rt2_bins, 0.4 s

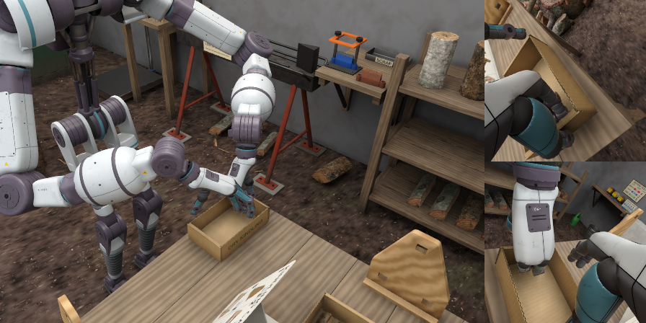R 616 -29 902, 7 6 -100, 78 62 9, 119, tips 21 -25 145, 30 137 149, 5 137 151. L 611 102 837, 32 30 -90, 2 95 32, 5, tips 22 -47 152, 29 -73 154, 6 -72 153. Base. Camera 1210 -672 1772, -50 61 -62, 77 64 1

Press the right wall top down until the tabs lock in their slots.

0 137 142 132 129 131 187 0 128 136 133 128 121 130 128 123 129 128 128 128 128 128 128 255 128 128 128 128 128 128 128 128 128 128 128 128
